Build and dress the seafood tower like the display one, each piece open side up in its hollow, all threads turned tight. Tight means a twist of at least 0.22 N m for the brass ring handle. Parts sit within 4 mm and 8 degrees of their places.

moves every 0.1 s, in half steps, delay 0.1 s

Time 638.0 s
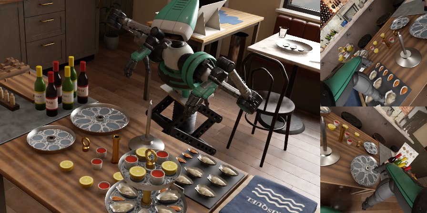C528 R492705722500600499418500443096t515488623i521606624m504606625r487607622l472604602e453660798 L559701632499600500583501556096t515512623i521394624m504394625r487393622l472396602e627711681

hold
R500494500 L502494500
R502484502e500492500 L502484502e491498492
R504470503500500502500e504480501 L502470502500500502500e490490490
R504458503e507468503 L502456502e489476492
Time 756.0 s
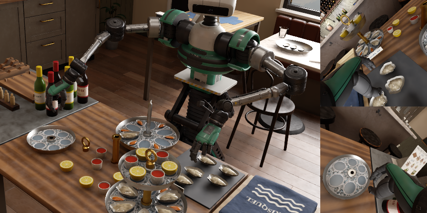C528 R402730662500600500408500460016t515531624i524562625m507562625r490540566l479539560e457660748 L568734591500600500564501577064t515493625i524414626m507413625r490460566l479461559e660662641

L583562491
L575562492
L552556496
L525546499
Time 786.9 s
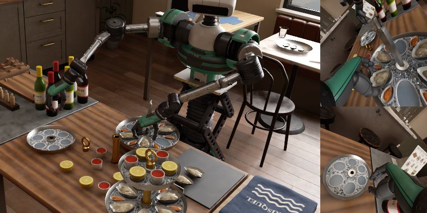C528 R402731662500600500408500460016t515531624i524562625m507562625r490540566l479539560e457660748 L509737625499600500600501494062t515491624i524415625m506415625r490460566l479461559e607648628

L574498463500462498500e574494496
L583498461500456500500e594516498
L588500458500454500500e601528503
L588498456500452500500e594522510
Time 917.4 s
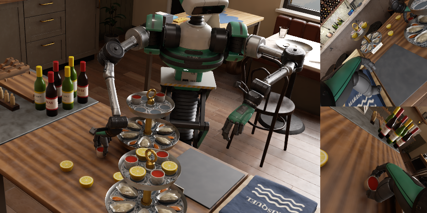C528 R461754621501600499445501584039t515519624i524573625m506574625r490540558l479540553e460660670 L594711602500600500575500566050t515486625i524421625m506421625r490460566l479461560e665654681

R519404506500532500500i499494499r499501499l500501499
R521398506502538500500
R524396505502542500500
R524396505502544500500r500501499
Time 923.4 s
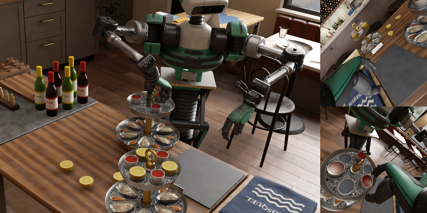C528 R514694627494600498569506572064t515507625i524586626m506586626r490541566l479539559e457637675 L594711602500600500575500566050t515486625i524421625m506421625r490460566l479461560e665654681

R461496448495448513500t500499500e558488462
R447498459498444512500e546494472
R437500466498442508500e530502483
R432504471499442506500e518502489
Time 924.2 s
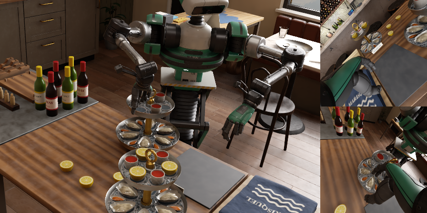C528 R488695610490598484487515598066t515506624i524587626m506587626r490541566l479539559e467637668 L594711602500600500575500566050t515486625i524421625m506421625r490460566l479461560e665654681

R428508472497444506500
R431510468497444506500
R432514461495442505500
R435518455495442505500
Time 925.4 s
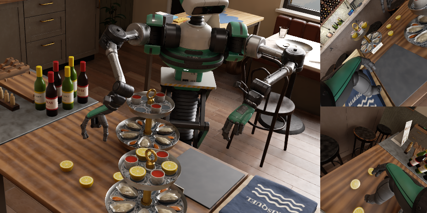C528 R457718581505596472403511521066t515506624i524587626m506587626r490541566l479539559e462646669 L594711602500600500575500566050t515486625i524421625m506421625r490460566l479461560e665654681

R478594475490444510500e468554516
R477596479488444512500
R481594480488446510500e479550514
R487590481489454506500e488556512
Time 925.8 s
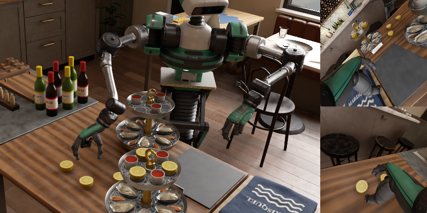C528 R452741575509595469403502476066t515506624i524587626m506587626r490541566l479539559e457657671 L594711602500600500575500566050t515486625i524421625m506421625r490460566l479461560e666654681

R493574484491470504500
R498554487496486501500
R503528493498496500500
hold
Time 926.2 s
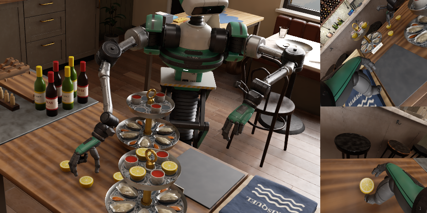C528 R451750572511594467406500467066t515506624i524587626m506587626r490541566l479539559e459665671 L594711602500600500575500566050t515486625i524421625m506421625r490460566l479461560e666654681

hold
hold
hold
hold
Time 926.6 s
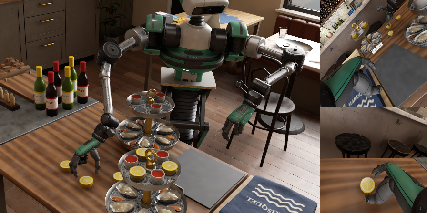C528 R451750572511594467405500467066t515506624i524587626m506587626r490541566l479539559e459665671 L594711602500600500575500566050t515486625i524421625m506421625r490460566l479461560e665654681

hold
R501508496
R501516494
R503526493
R504530491
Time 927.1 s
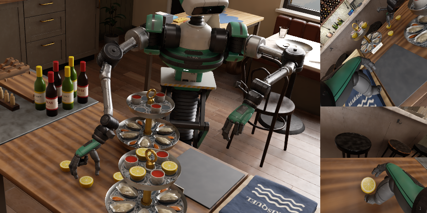C528 R451752571511594467405500467066t515506624i524587626m506587626r490541566l479539559e462668670 L594711602500600500575500566050t515486625i524421625m506421625r490460566l479461560e665654681

R502524492
R503518494
hold
hold
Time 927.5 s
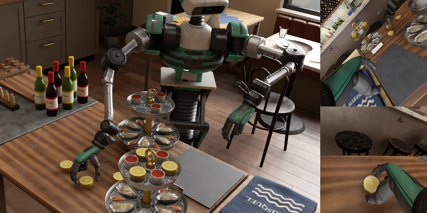C528 R452758570511594467406500467066t515506624i524587626m506587626r490541566l479539559e465671668 L594711602500600500575500566050t515486625i524421625m506421625r490460566l479461560e665654681

hold
hold
R500500500t500503500i500498500m500497500
Rt500505500i500496500m500495500
Ri500496500m500495500
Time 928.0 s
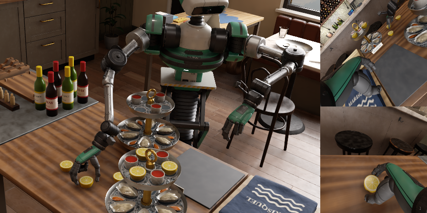C528 R452758570511594467405500467061t515508624i524585626m506584626r490541566l479539559e465671668 L594711602500600500575500566050t515486625i524421625m506421625r490460566l479461560e665654681

Rt500504500i500496500m500495500
Rt500504500i500495500m500495500
Rt500504500i500495500m500495500
Rt500504500i500495500m500494500
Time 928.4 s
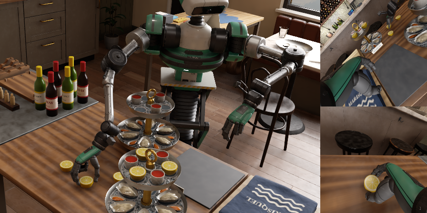C528 R452758570511594467405500467050t515513624i524579626m506578626r490541566l479539559e465671668 L594711602500600500575500566050t515486625i524421625m506421625r490460566l479461560e665654681

Rt500504500i500495500m500494500
Rt500499500i500494500m500499500
Rt500503500i500499500m500498499
Rt500509499i499498499m500497498r500500498l500500498
Rt501513498i499498499m500495498r500500497l501500497
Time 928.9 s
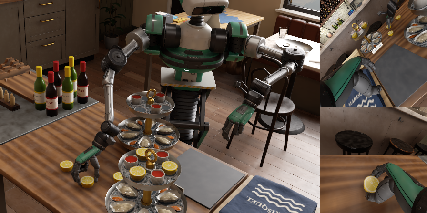C528 R452758570511594467405500467047t515513625i524576626m506575625r490541566l479539559e465671668 L594711602500600500575500566050t515486625i524421625m506421625r490460566l479461560e665654681

Rt501511499i499496499r500500497
Ri500494499m500494499r500500497l501501497
Rt500509499r500500497
Rr500500497l500500498
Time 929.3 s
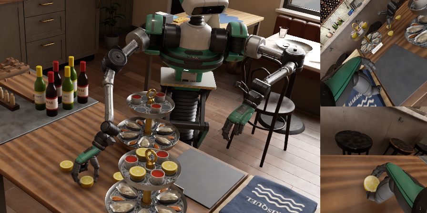C528 R452758570511594467405500467044t515516624i524576625m506574625r490540562l479540555e465671668 L594711602500600500575500566050t515486625i524421625m506421625r490460566l479461560e665654681

Rt500510499r500500497l500500498
R500494500
R500476502r500501497l500501498
R503454505500504498500
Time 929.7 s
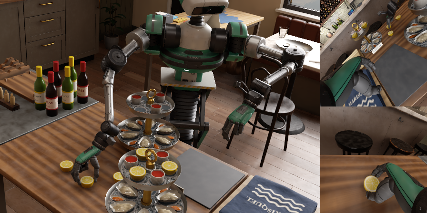C528 R452757570511594467405500467044t515516624i524575625m506574625r490540559l479540553e464670669 L594711602500600500575500566050t515486625i524421625m506421625r490460566l479461560e665654681

R515432515501518494500
R525416527502532492500t501510499i499496500r499501499l500501499
R534408537502542490500
R541408542502548488500
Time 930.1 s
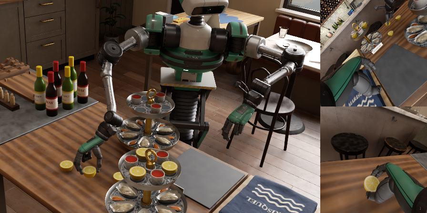C528 R457739575509593465401505487044t515516624i524575625m506574625r490542557l478541551e458660671 L594711602500600500575500566050t515486625i524421625m506421625r490460566l479461560e665654681

R542408545503550486500r500501499
R540410544503550486500
R542410547500550488500
R544412549500552488500
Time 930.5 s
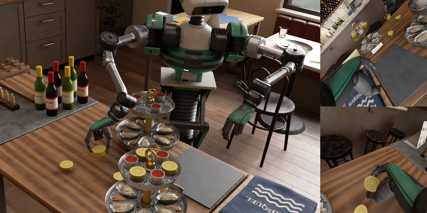C528 R464722583506593463403514519044t515516624i524575625m506574625r490543556l478542551e456651672 L594711602500600500575500566050t515486625i524421625m506421625r490460566l479461560e665654681

R544418555500552488500e501460504
R545426564500554488500e499466506
R545440576504554491500
R542456588506554491500
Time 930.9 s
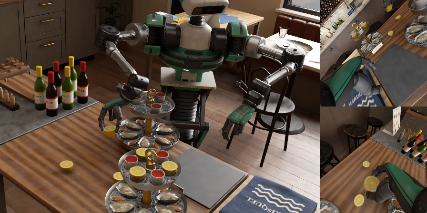C528 R475705598498592462422523558044t515516624i524576625m506574625r490543556l478541551e456644674 L594711602500600500575500566050t515486625i524421625m506421625r490460566l479461560e665654681

R537466595506550491500e486474518
R534470598505546493500e485458524
R532472600505544497500e483462527
R529472601503542496500e480468531
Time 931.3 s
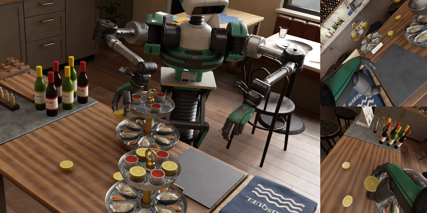C528 R481699616492593465443524579044t515516624i524576625m506574625r490543556l478541551e452638679 L594711602500600500575500566050t515486625i524421625m506421625r490460566l479461560e665654681

R528470601503540496500e475474536
R527472603502540498500e475486534
R531474602504540501500e478492528
R536476599506540501500e488494518
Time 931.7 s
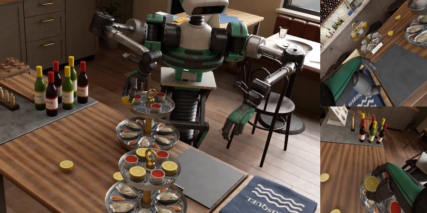C528 R488692640482594470472524593044t515516624i524576625m506574625r490543556l478541551e447634686 L594711602500600500575500566050t515486625i524421625m506421625r490460566l479461560e665654681

R545482594513542505500e499490506
R552490587521544508500
R561504575526544511500
R562520561530538512500
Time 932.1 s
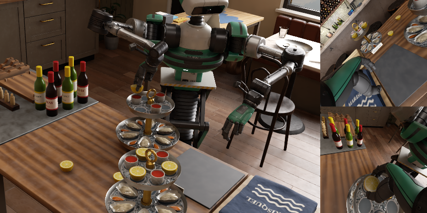C528 R498690659470595489501512599044t515516624i524576625m506574625r490543556l478541551e449632684 L594711602500600500575500566050t515486625i524421625m506421625r490460566l479461560e665654681

R542534537523526506500
R519538516512512502500
R505528505
hold
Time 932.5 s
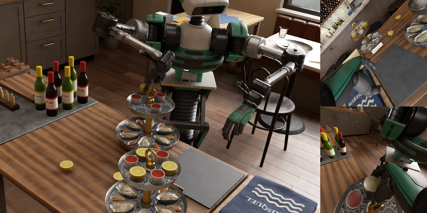C528 R504697665466594503512501599044t515516624i524576625m506574625r490543556l478541551e453635679 L594711602500600500575500566050t515486625i524421625m506421625r490460566l479461560e665654681

R502500502
hold
hold
hold
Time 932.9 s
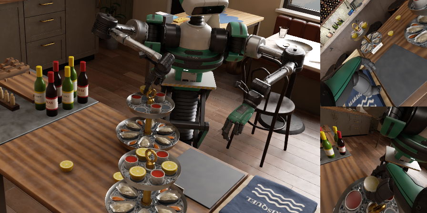C528 R504697665467594503512501599044t515516624i524576625m506574625r490543556l478541551e452635679 L594711602500600500575500566050t515486625i524421625m506421625r490460566l479461560e665654681

hold
R500504500
R500510502500502500500
R502516502
R502520502
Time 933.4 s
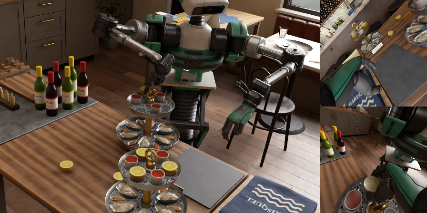C528 R504699665467594503513501599044t515516624i524576625m506574625r490543556l478541551e452636679 L594711602500600500575500566050t515486625i524421625m506421625r490460566l479461560e665654681

R502520500
R500518500
R500514500
R500510502
